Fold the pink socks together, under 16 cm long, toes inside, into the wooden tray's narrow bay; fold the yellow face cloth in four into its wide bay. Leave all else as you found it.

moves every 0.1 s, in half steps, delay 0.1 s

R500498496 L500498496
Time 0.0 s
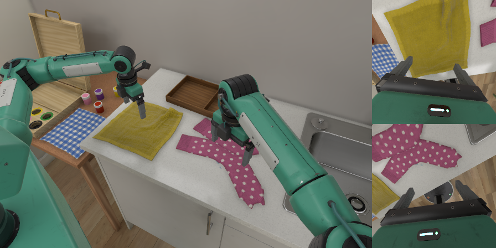C545 R525646365500600501563500423110e555604278 L444661432500600500563500422110e351620432

B504500506
B514501519
R500500500 B527503536
B538505550
B542506557
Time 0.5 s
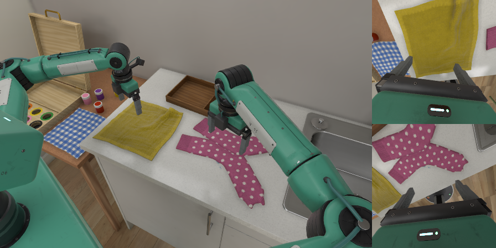C545 R523645379500600501569500428110e559604290 L438661439500600501569500427110e347620433

B541506556
L494494494 B535505547
B523503532
B509501514
hold
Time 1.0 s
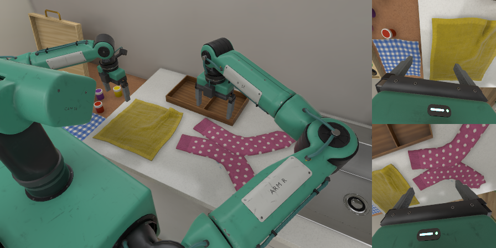C545 R516646411500600500580500440110e567604331 L422662457500600500580500440110e332620434

hold
hold
hold
hold
hold
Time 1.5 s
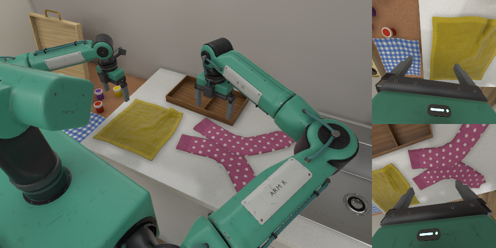C545 R517646410500600500580500440110e567604332 L422661456500600500580500440110e332620433

hold
R516502496500506500496 L516498492500506500497
R534510498500514500488 L536502492500514500488
R556520500500524500500 L564508488500522500500
R570526502500532500491 L584510482500530500480
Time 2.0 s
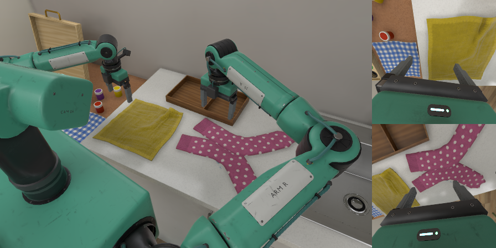C545 R521647410500600500576500434098e568605331 L427662455500600500575500434110e335620435

R578526500500536500500 L596510479500536500500
R580524500500536500492 L598508479500536500471
R578526500500536500500 L596508479500536500500e596500533
R578526500500536500491 L596510481500536498491
R578526500502536498500 L596510481500536498500
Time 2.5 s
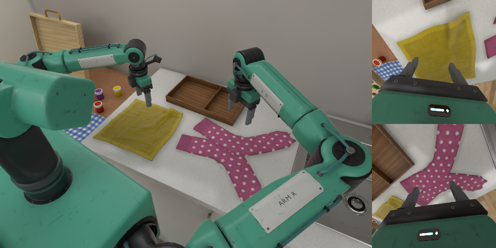C545 R542655412500600500550500413073e572609324 L453665450500600500550500413073e358621445

R578526500502536498491 L598510479500536498491
R578526500500536500500 L598510481502538498500
R580526500500536500492 L596510481502536500491
R578526502500536500500 L594510481500536500500e602500501
R578526502500536498491 L596510481500536498492e600502495
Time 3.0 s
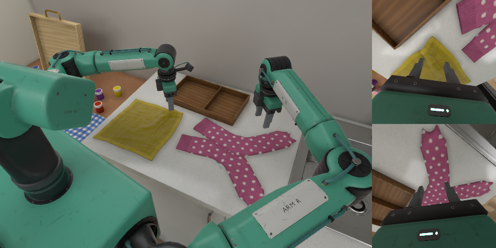C545 R564662413500600500518500402055e575613320 L480668446499600500518500402054e384623449

R576526502500534498500 L596510481500536498500e598502491
R576526500502534498492 L594512479500536498491
R576526500502536500500 L592510480500536498500
R574518502500534500496 L590506482502534498497
R556520502500526500500 L568508484502526500500
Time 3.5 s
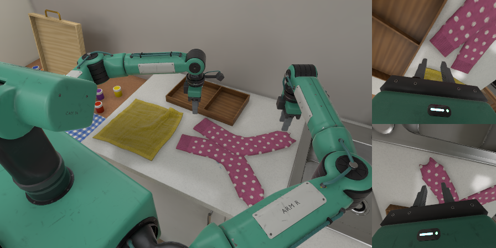C545 R586670414499600500484500401034e575617320 L506671441500600500484500401034e410624447

R536514502500518498500 L542504490500516500500
R516504498500510498500 L518500496500508498500
R502498498
hold
hold
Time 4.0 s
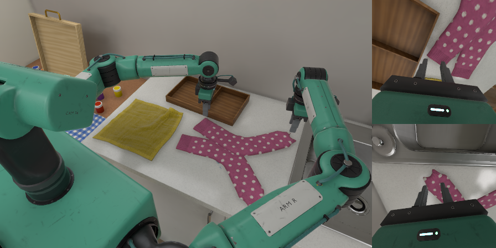C545 R593673415500600500473500404034e574619323 L515672439500600500473500404034e421624443

hold
hold
R496496498 L496498500
R494494498
L496496498
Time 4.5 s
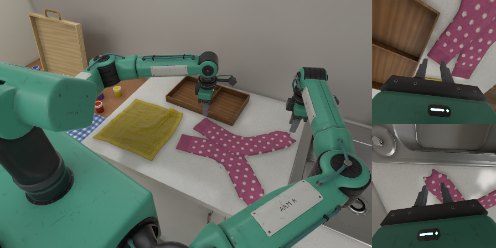C545 R593673415500600500473500404034e574619322 L514672439500600500473500404034e421624443

hold
hold
hold
R496510506498498500500 L498510498
R496526512496494500500 L498524494500502500500
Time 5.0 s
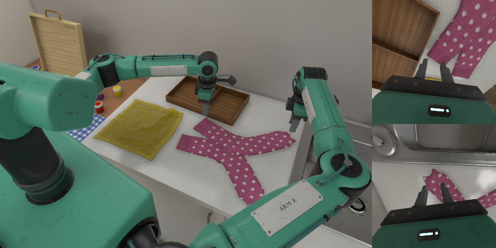C545 R593672415500600500473500404034e574619322 L514672439500600500473500404034e420624443

R494544520494490502500 L498544492e506522496
R494556524492490502500 L498560488500502500500e504526496
R494558518494492500500 L498564488500504500500
R496552506 L498558490
R498536498 L500538492
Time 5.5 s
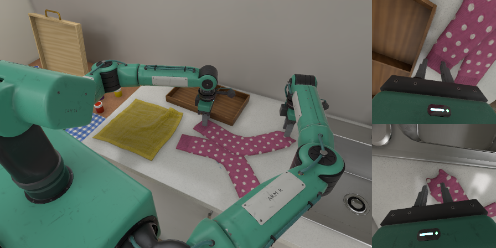C545 R592686420499600494480494402034e568624332 L514687437500600500471500404034e421630443

R498524496500500500500 L498522494
R498516498 L498524496
hold
hold
L498524498
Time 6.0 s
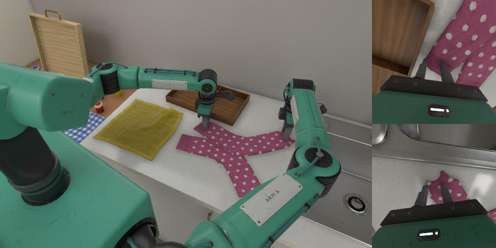C545 R592689420500600495480495402034e567626333 L515688437500600501470501404034e421632442

L498522498
R498510492 L496514494
R496504486496500502490 L494506488498500500490
R496502482496500502488 L492504484
R494504478498500500478 L492504482498500500490
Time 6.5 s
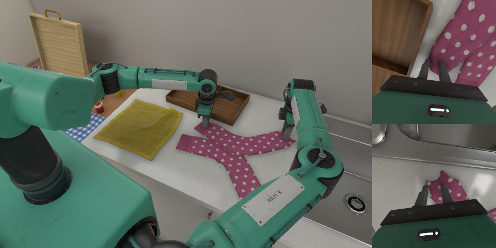C545 R592689419499600495481495402024e568626332 L514688436501600501470501404024e421632443

R494504480 L492504482498500502490
R496504484498500500494 L494504484498500502493
R496504490498500502494 L496502490500500500493
R496502494
R498502496 L496502498498500500495
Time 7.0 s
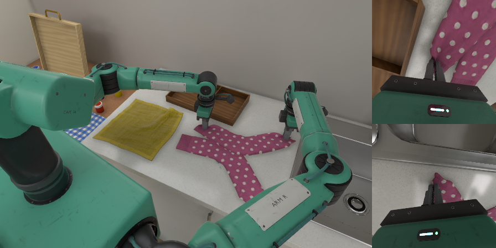C545 R591689416499600494481494402004e571626328 L513688433500600501470501404005e420632443

hold
hold
hold
R496488494500502500500 L498486500502502500500
R494468490502504498500 L500468500
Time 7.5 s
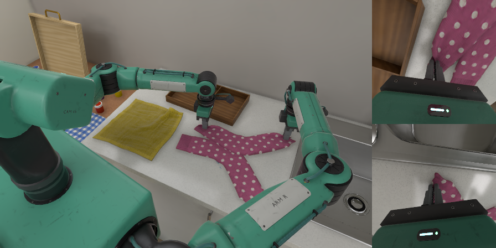C545 R591689416499600494481494402003e571626328 L513688433500600500470500405003e420632443

R492440486502508498500 L500438500502506500500e504464502
R490416482504510500500 L500416498502508500500
R488406480504512500500 L500406498502510498500
R486406474504514498500e512452474 L502408500502512498500
R482414464504516498500 L504414502504514498500
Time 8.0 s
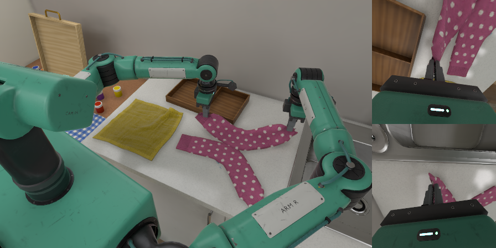C545 R589670412499600497472497404003e575619321 L514669433501600502463502407003e420623443

R478420454506520498500 L506422502504516498500e514454494
R472434442508526498500 L508434502506520498500e512462494
R468448430508530496500 L508448502506524496500e512472494
R464466422508532496500 L510466502506528496500
R462476420508534494500 L510478504506528494500
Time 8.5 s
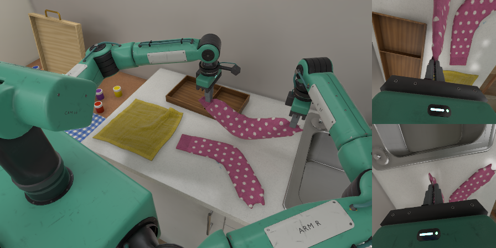C545 R583653397503600504451505413003e581609304 L516651434504600506447507416003e422613442

R462486418508534494500 L510488504506528494500
R462492422508532494500 L508492504506526494500
R470494438506524496500 L508494502506520496500
R480496460504516496500 L504496500504514496500
R490500482500508498500
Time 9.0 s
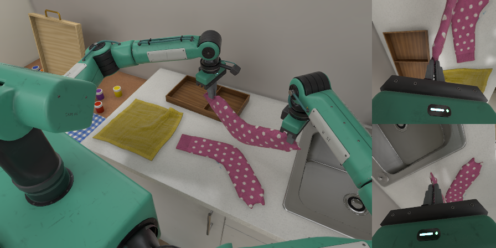C545 R574650377510599510430514430003e585608282 L519649434509599510430514430003e422611442

hold
R496500500
hold
hold
hold
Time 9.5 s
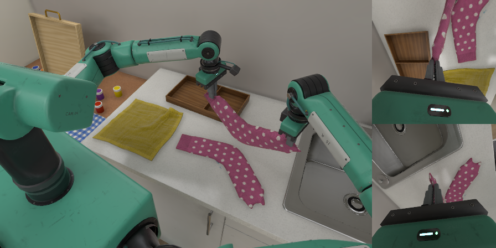C545 R574650376510599510429514431003e586609280 L519649435510599510429514431003e422612442

hold
hold
hold
hold
hold
